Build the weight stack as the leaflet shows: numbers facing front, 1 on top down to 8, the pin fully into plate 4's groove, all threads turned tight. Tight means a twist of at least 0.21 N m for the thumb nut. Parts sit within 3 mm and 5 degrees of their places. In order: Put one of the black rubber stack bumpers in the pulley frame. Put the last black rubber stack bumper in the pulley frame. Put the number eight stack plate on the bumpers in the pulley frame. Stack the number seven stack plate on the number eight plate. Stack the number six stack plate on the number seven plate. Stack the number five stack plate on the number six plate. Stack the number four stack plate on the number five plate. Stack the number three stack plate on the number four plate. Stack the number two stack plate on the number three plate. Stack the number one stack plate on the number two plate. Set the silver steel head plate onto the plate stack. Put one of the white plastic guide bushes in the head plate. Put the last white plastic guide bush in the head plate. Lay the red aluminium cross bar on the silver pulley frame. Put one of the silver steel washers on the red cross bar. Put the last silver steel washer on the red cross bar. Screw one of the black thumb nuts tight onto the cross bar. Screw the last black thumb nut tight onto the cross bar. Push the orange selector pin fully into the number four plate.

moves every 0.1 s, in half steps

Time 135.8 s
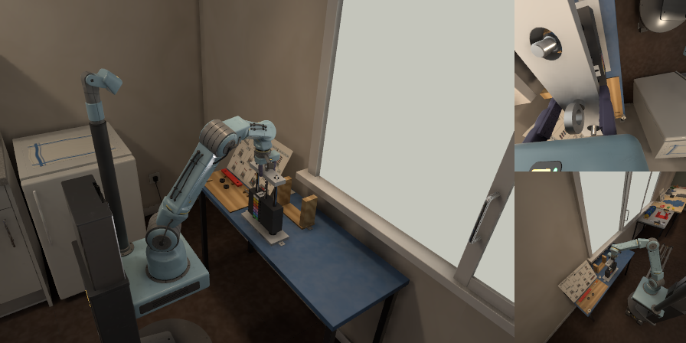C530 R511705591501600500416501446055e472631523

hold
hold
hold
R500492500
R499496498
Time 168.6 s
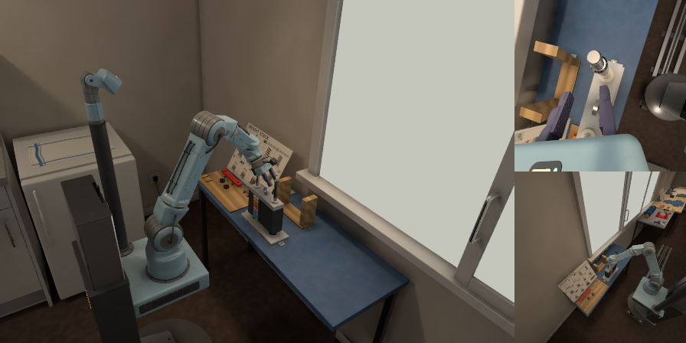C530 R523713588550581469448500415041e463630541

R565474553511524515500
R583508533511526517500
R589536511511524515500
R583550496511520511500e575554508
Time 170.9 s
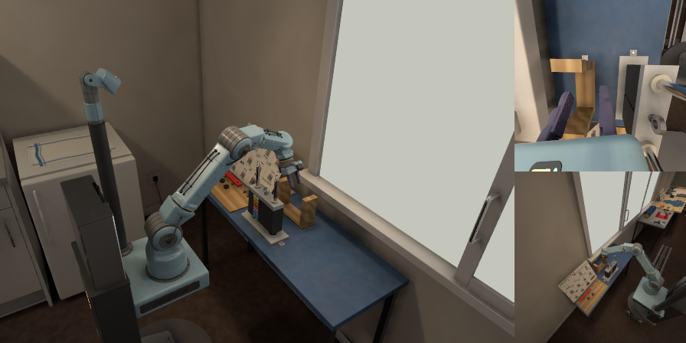C530 R545721597531591471431500428041e484648550

B500500544
B500500553
B500500561
B500500568
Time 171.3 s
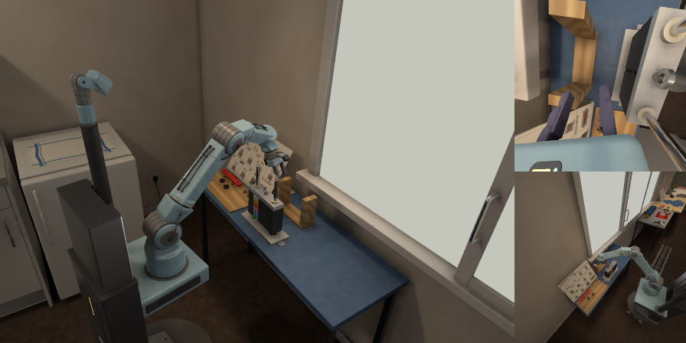C530 R529721617535591476443500418041e476648561

B500500573
B500500578
B500500579
B500500577
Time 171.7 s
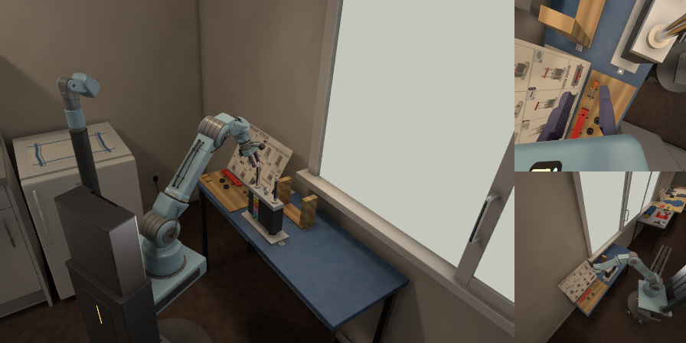C530 R500721641539591484463500407041e461648575

B500500575
B500500573
B500500566
B500500559
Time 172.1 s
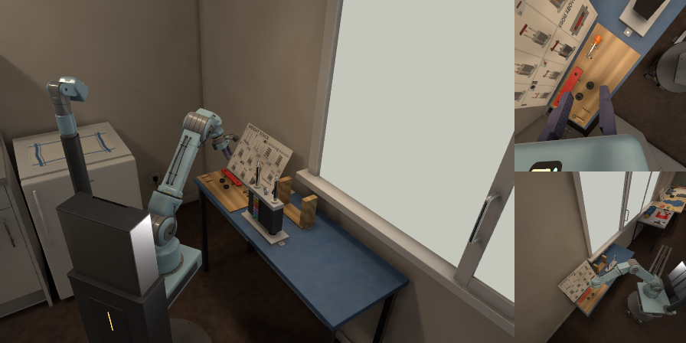C530 R472721656542591492482500402041e444648584

B500500550
B500500541
B500500532
B500500519
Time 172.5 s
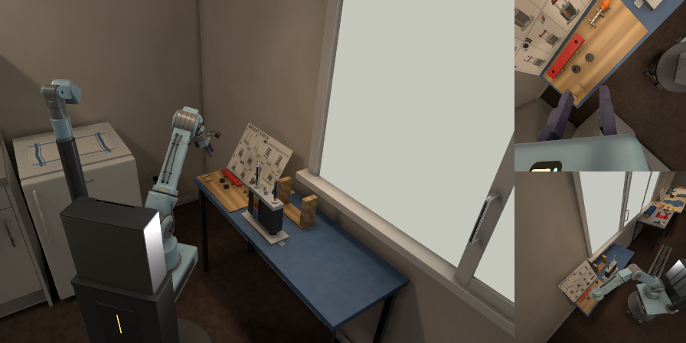C530 R447721663542591499497500400041e433648588

B500500507
hold
hold
hold
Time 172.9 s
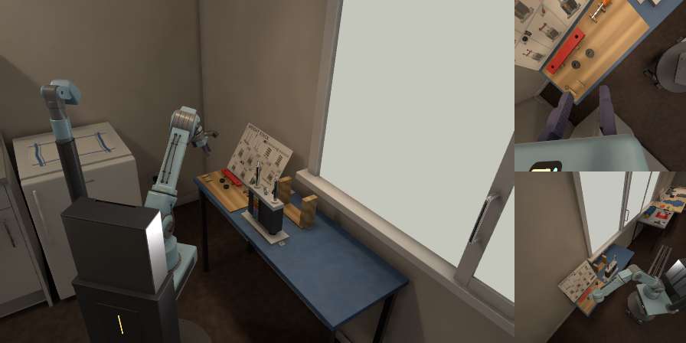C530 R445721664542591499498500400041e432648588

hold
R507512506500508506500
R514526512502518514500
R522542517503526523500
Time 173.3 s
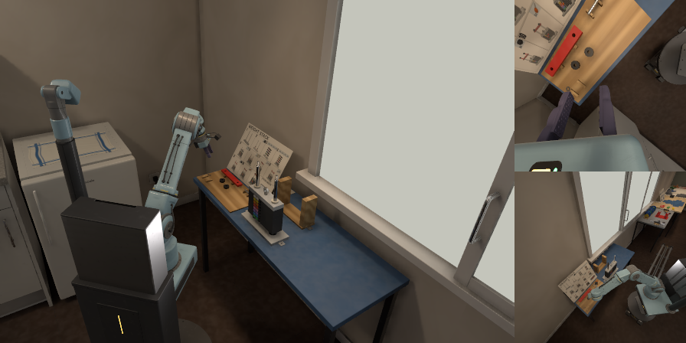C530 R447725666536593497490501401041e434650590

R526550522504532526500
R530556526506536530500
R530558526509538531500
R530558526512538530500
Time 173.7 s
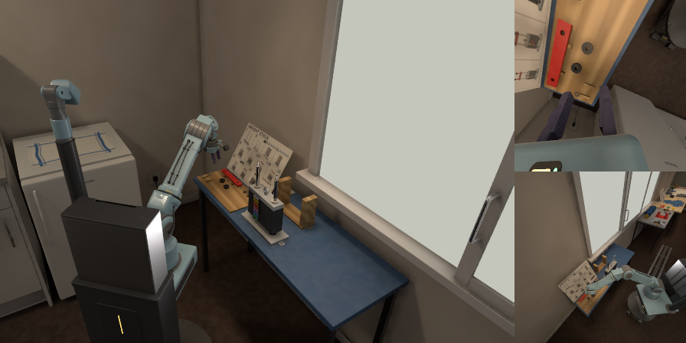C530 R454737671513599495463500407041e444661595

R529558529514540529500
R532556530516538528500
R533556532519538529500
R533556532520538526500
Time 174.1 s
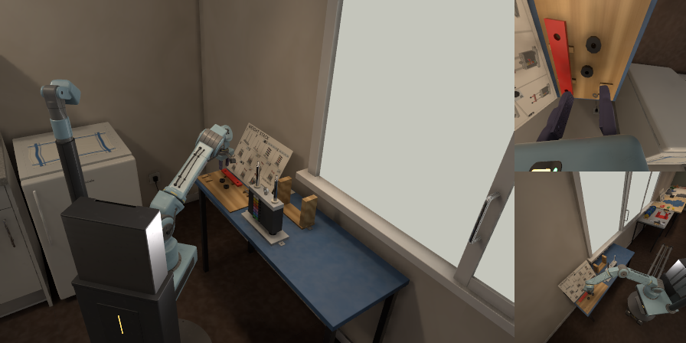C530 R461749678491599507438500421041e456672597

R530556531521538524500
R532554530522538521500
R531548528523534519500
R523538523519526514500
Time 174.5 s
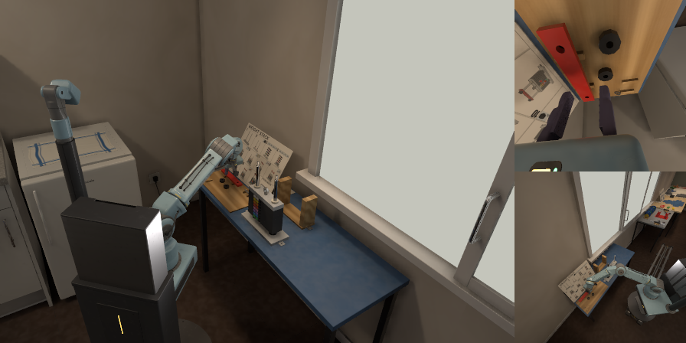C530 R467760684481595526420500440041e466681596

R516526517515518509500
R508512510
R503504503503502501500
R500500500
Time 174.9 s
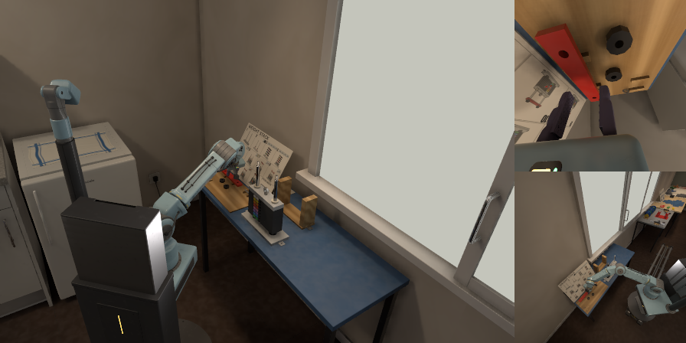C530 R469762686480593531416500445041e469684595

hold
hold
hold
R495510513
R493518529
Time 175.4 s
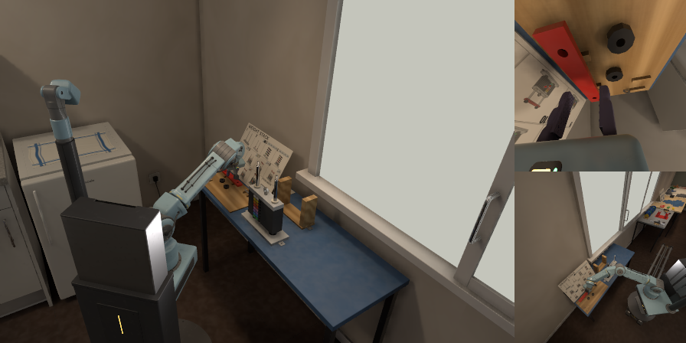C530 R468764688479593531416500445041e468685596

R490524539
R491524536
R493526525
R496528512
